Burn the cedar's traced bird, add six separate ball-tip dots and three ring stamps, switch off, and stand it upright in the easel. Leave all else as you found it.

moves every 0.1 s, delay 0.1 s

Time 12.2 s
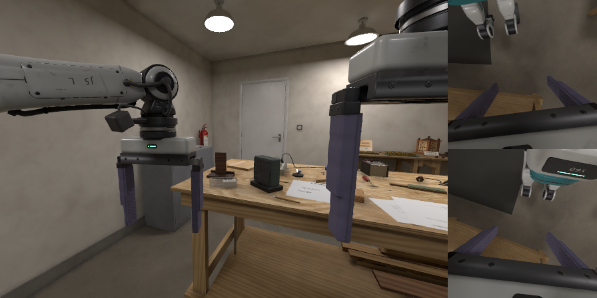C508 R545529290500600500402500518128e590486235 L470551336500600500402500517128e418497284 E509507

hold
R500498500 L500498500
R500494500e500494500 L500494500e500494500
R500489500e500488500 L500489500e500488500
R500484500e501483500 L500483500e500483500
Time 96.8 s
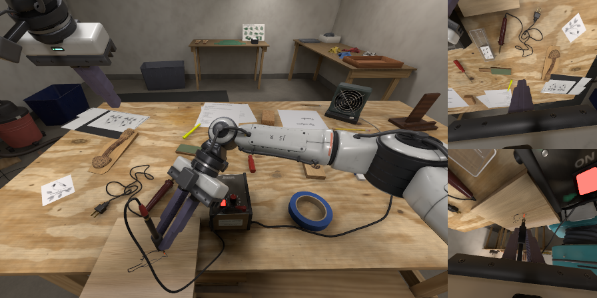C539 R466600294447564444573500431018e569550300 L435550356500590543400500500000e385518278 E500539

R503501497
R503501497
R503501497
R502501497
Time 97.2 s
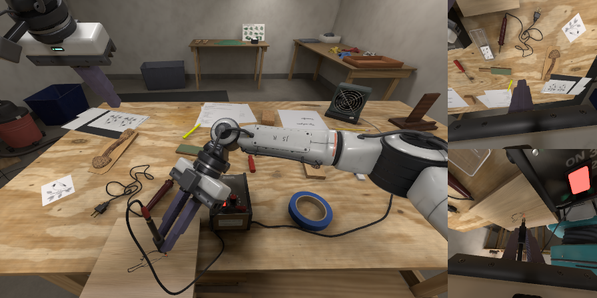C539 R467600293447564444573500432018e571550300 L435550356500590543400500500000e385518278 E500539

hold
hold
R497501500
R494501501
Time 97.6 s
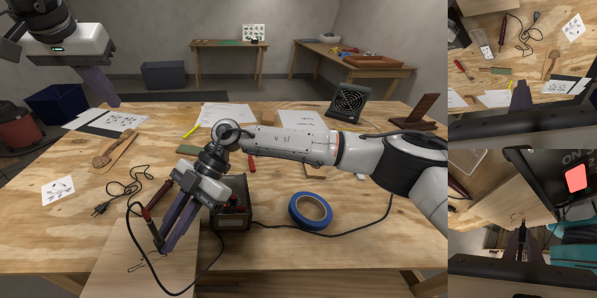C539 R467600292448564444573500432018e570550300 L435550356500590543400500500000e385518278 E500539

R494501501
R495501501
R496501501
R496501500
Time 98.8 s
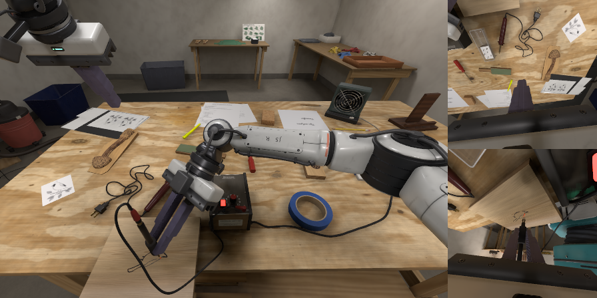C539 R463600291448564444573500432018e567550300 L435550356500590543400500500000e385518278 E500539

R496501497
R495501497
R496501497
R496501498
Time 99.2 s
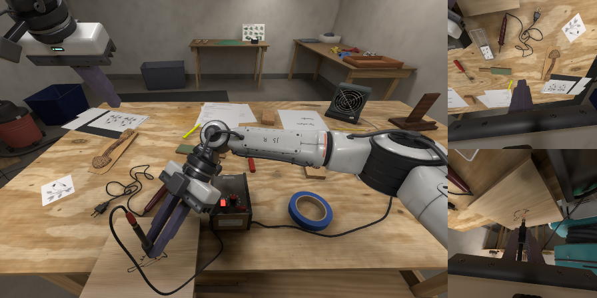C539 R462600290448564444573500432018e566550300 L435550356500590543400500500000e385518278 E500539

R496501498
R496501498
R496501498
R496501497
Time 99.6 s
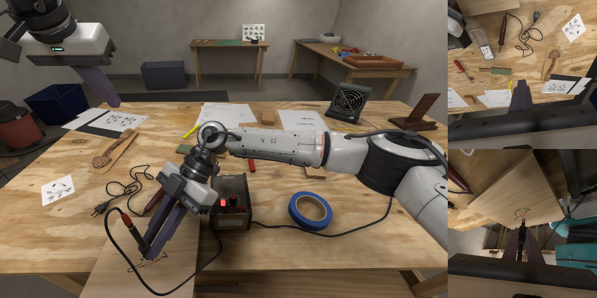C539 R460600290448564444573499432018e565550300 L435550356500590543400500500000e385518278 E500539

R496501497
R495501498
R495501498
R496501498
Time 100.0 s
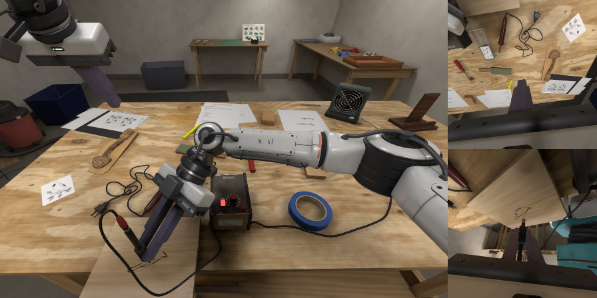C539 R459600289448564444573499432018e564550300 L435550356500590543400500500000e385518278 E500539

R496501498
R496501498
R495501498
R495501498
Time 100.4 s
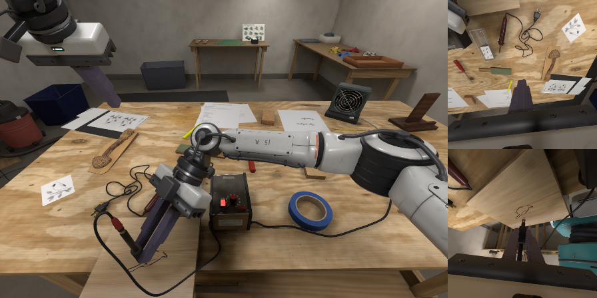C539 R457600288448564444573500432018e562550300 L435550356500590543400500500000e385518278 E500539

R496501498
R496501499
R495501499
R495501500
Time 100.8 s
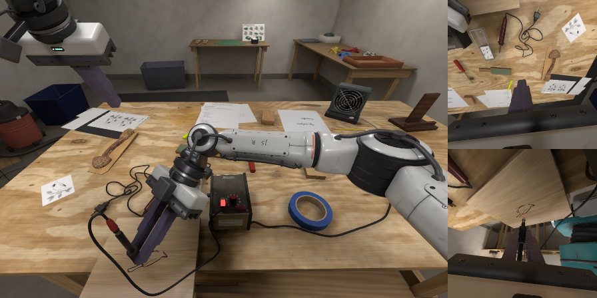C539 R455600288448564444573499432018e561550301 L435550356500590543400500500000e385518278 E500539

hold
hold
R500498500
R501496500
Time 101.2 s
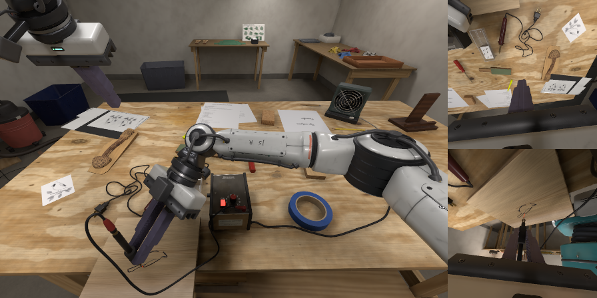C539 R455600288448564444573499432018e560550300 L435550356500590543400500500000e385518278 E500539

R501496500
hold
hold
R500499500
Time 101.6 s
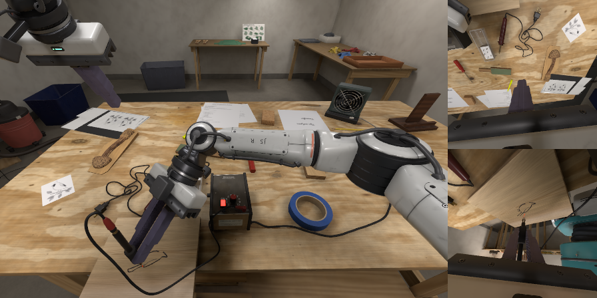C539 R455599288448564444573500432018e561549301 L435550356500590543400500500000e385518278 E500539

hold
hold
R500503500
R500506500
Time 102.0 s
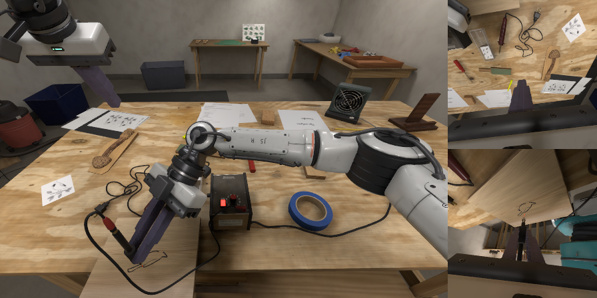C539 R455600288448564444573500432018e561549301 L435550356500590543400500500000e385518278 E500539

R500505500
hold
R502501503
R503501505
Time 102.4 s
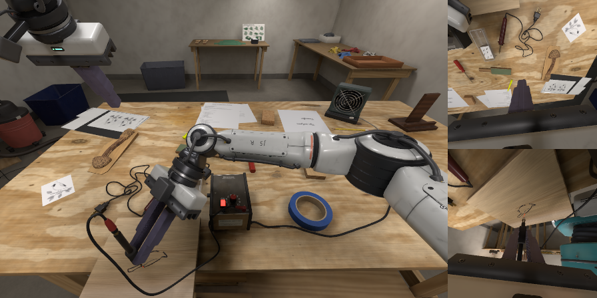C539 R455600288448564444573500432018e561550301 L435550356500590543400500500000e385518278 E500539

R503501505
R503501504
R503502503
R503501502
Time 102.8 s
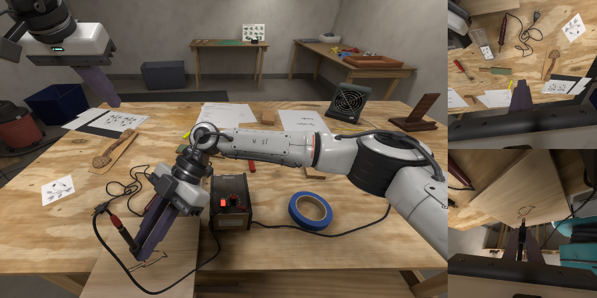C539 R457600290447564444573500432018e562550300 L435550356500590543400500500000e385518278 E500539

R504501502
R504501502
R504501502
R503502502
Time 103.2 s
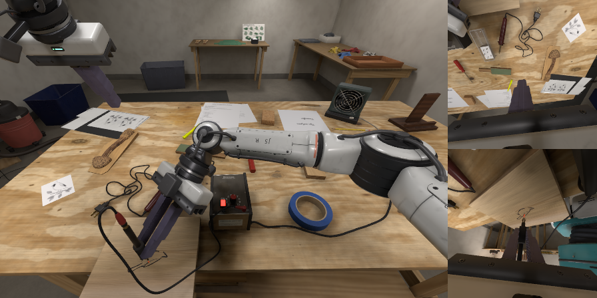C539 R458600290447564444573500432018e563550300 L435550356500590543400500500000e385518278 E500539

R504502502
R504501502
R504501501 L500500501
R504502501
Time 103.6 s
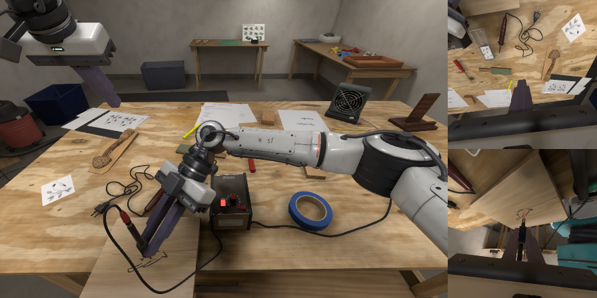C539 R460600291447564444573500432018e564550300 L435550356500590543400500500000e385518278 E500539

R505502501
R505501501
R504501501
R504501501
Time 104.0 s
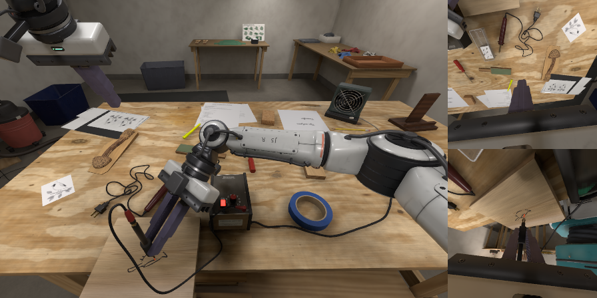C539 R461600291447564444573500432018e566550300 L435550356500590543400500500000e385518278 E500539

hold
hold
R500499499
R499496499
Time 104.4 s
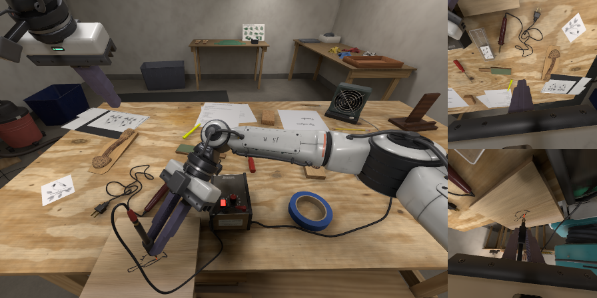C539 R462600291448564444573500432018e566550300 L435550356500590543400500500000e385518278 E500539

hold
R499497500
hold
hold
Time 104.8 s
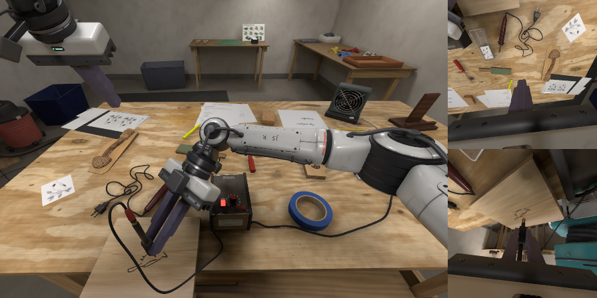C539 R462599291448564444573499432018e566549300 L435550356500590543400500500000e385518278 E500539

R501487501501499502500
R503474502503498504500
R508472506507497508500
R512477509512494513500
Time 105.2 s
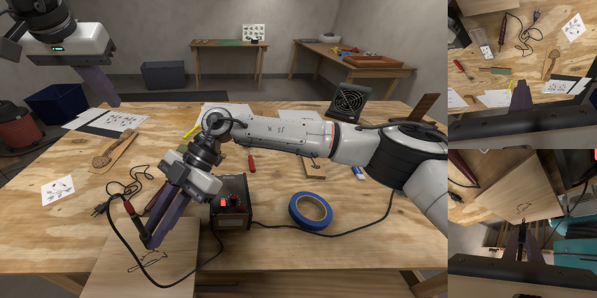C539 R463591293445564446575508434018e570546300 L435550356500590543400500500000e385518278 E500539

R516484513516492517500
R519488515519492519500
R520490515521491519500
R520490515522491518500
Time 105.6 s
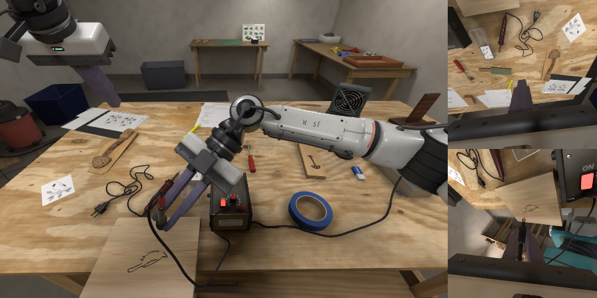C539 R471584299434562457575546452018e584548296 L435550356500590543400500500000e385518278 E500539

R519491515522492517500
R520490516523492516500
R520490516524492515500
R520490515525492515500 L502501498
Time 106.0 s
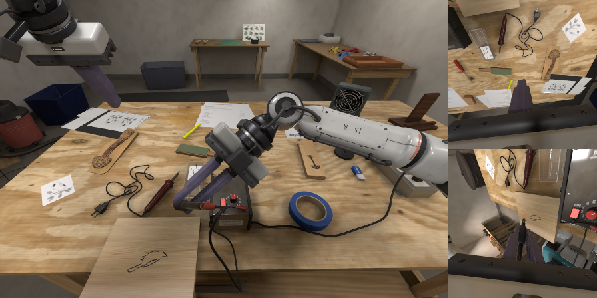C539 R480580305424558470564575483018e597552290 L435550356500590543400500500000e385518278 E500539

R520490515526493514500 L513508492
R521490516526493513500 L527516485
R521490516526493511500 L539523479
R521490516527494510500 L546527475e511499510
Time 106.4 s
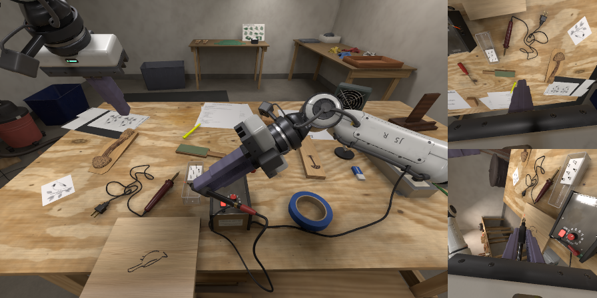C539 R490576312416552484548585522018e607556282 L445557350500590543400500500000e387519279 E500539

R521490516528495510500 L549529473
R521489516529495509500 L550529471
R521489516529496508500 L551530471
R520489516529496507500 L551530472
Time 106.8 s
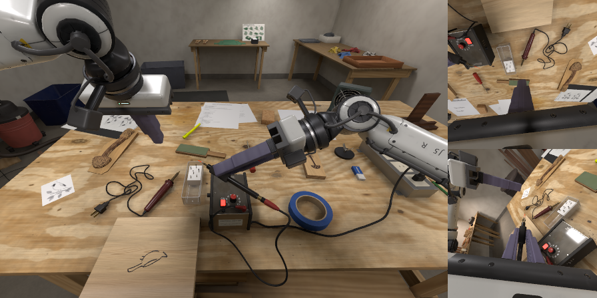C539 R500570320410543502534568564018e616560273 L470571335500590544400500500000e396519287 E500539

R521489516529497506500 L551531472
R521489515529497504500 L550530472
R522489516530498503500 L548531472
R522489516530499503500 L545532474e545504517
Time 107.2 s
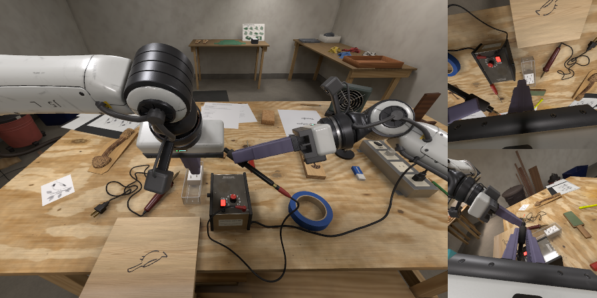C539 R510565327408535516529534589018e621563264 L491585322500590543400500500000e414521296 E500539

R522489516530499502500 L535534480e538509513
R521489516530500500500 L523533487
R520490516529501499500 L511524494
R520490514528501499500 L503514498
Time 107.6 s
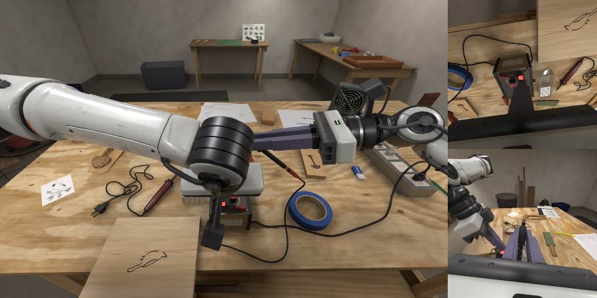C539 R519561333408526528529497596018e625565257 L500596317500590543400500500000e427525301 E500539

R517491512523501499500 L500508500
R513494510517502499500 L500508501
R507497506510501499500 L500507501
L500504502
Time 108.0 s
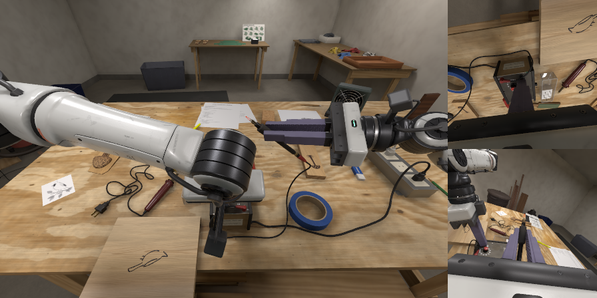C539 R524558337409519536530471591018e626567253 L500598317500590544400500500000e427526301 E500539

L500489504498502498500
L501471507497505494500
L502457511495509488500
L504453515493513483500
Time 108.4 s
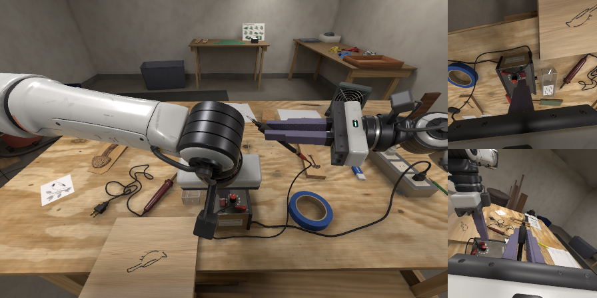C539 R524558337409519536530471591018e626567253 L500587320512591539401509507000e418523298 E500539

L505453519492516479500
L505454521491518477500
L504453521492518477500
L504452520493518476500
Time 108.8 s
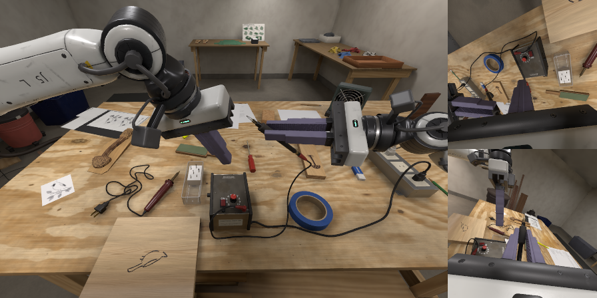C539 R524558337409519536530471591018e626567252 L503566328549585519414543528000e402530293 E500539

L504453519494517476500
L503455518495516477500
L502463514496513481500
L502473511498509486500
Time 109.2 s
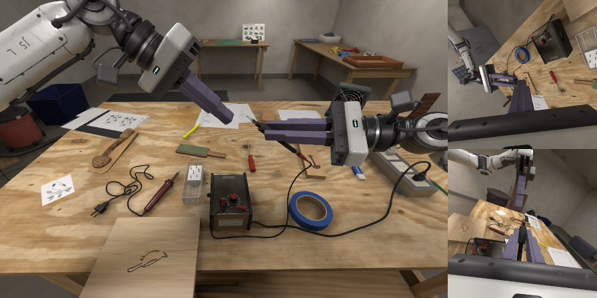C539 R524558337409520536530471591018e626567252 L504546336576565497442571540000e402537294 E500539

L502486505499505493500
L501496501
hold
hold
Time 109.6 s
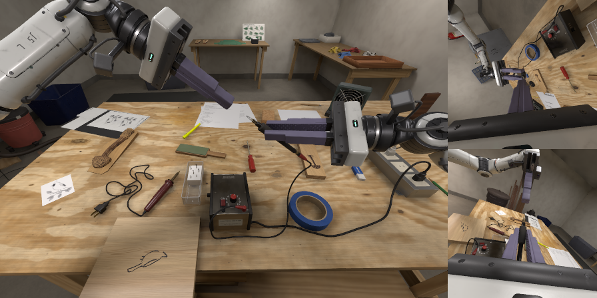C539 R524558337409519536530471591018e626567253 L504542338580560492448575541000e404538295 E500539

hold
hold
L500500500500500499515
hold
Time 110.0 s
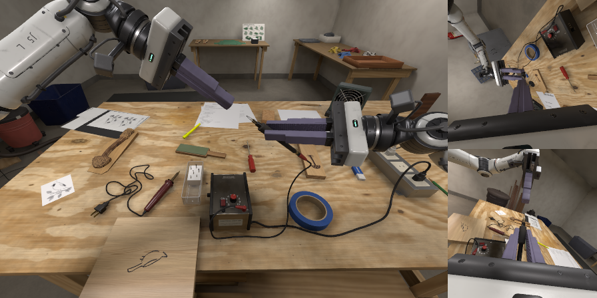C539 R524558337409519536530471591018e626567252 L504542338580559493448575541000e404538295 E500539

L500500500500500500500
hold
hold
hold
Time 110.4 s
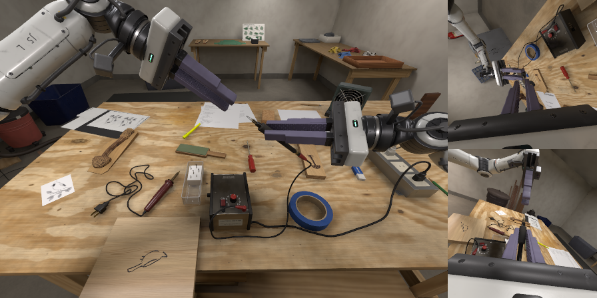C539 R524558337409519536530471591018e626567252 L504542338580559493448575541015e404538295 E500539

hold
hold
hold
hold
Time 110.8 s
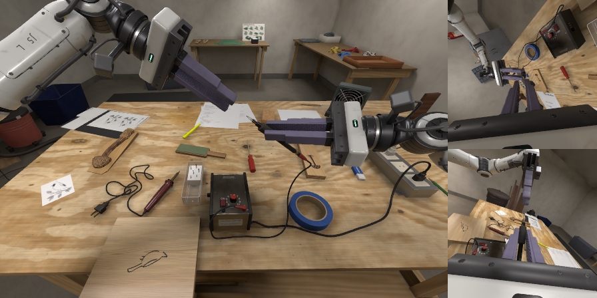C539 R524558337409519536530471591018e626567252 L504542338580559493448575541015e404538295 E500539

hold
hold
hold
hold
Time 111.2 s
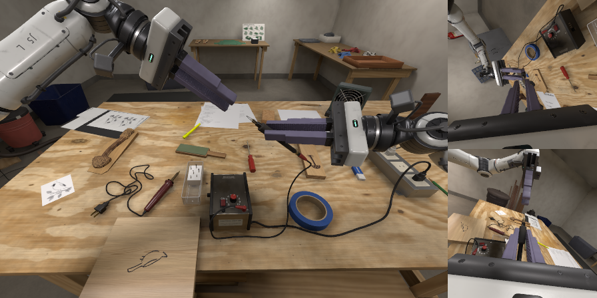C539 R524558337409519536530471591018e626567252 L504542338580559493448575541015e404538295 E500539

hold
hold
hold
hold
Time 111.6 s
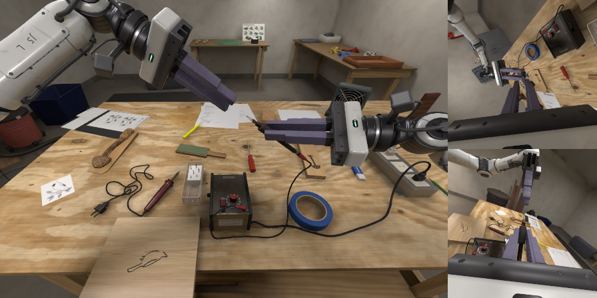C539 R524558337409519536530471591018e626567252 L504542338580559493448575541015e404538295 E500539

hold
hold
hold
hold
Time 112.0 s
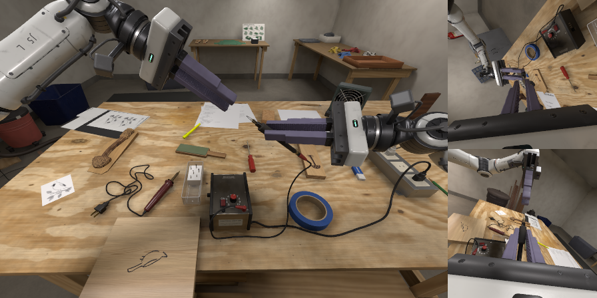C539 R524558337409519536530471591018e626567252 L504542338580559493448575541015e404538295 E500539

hold
hold
hold
hold
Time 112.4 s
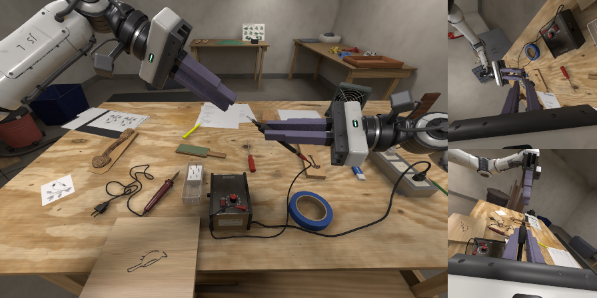C539 R524558337409519536530471591018e626567252 L504542338580559493448575541015e404538295 E500539

hold
hold
hold
hold
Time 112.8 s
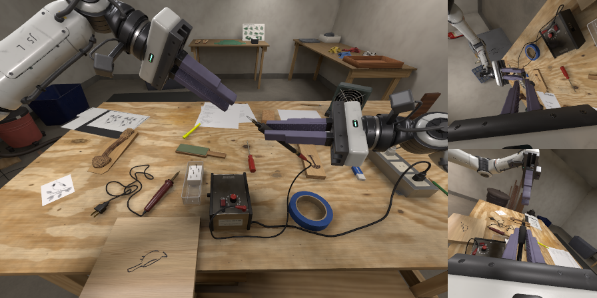C539 R524558337409519536530471591018e626567252 L504542338580559493448575541015e404538295 E500539

hold
hold
hold
hold
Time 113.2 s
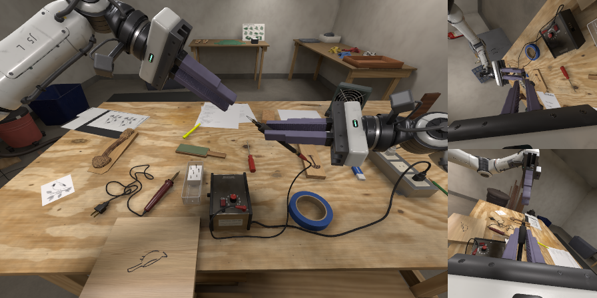C539 R524558337409519536530471591018e626567252 L504542338580559493448575541015e404538295 E500539

hold
hold
hold
hold
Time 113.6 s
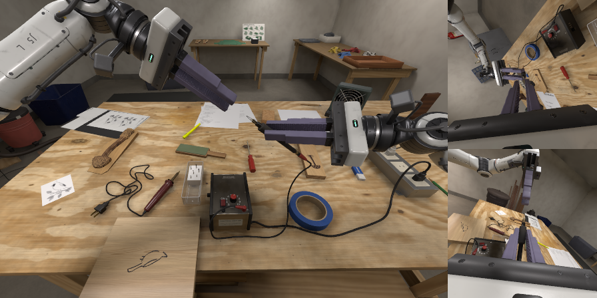C539 R524558337409519536530471591018e626567252 L504542338580559493448575541015e404538295 E500539

hold
hold
hold
hold
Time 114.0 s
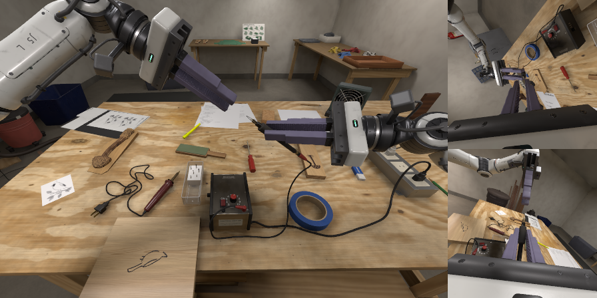C539 R524558337409519536530471591018e626567252 L504542338580559493448575541015e404538295 E500539

hold
hold
hold
hold
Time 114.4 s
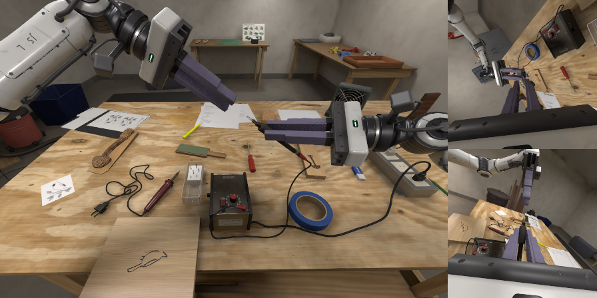C539 R524558337409519536530471591018e626567252 L504542338580559493448575541015e404538295 E500539

hold
hold
hold
hold
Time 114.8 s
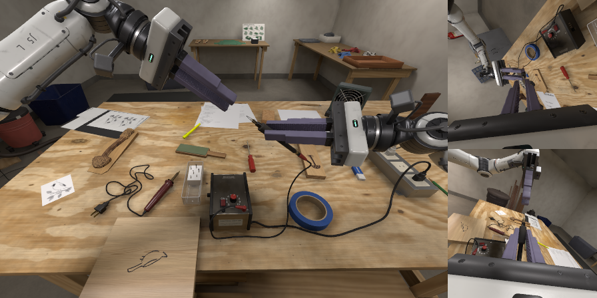C539 R524558337409519536530471591018e626567252 L504542338580559493448575541015e404538295 E500539

hold
hold
hold
hold
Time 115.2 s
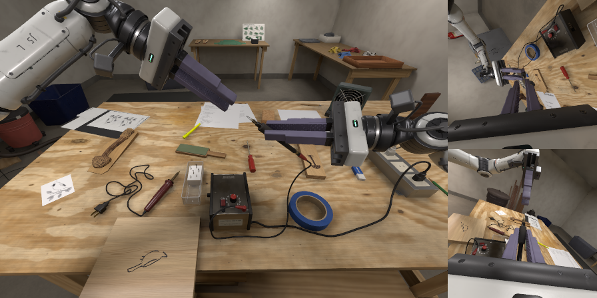C539 R524558337409519536530471591018e626567252 L504542338580559493448575541015e404538295 E500539

hold
hold
hold
hold
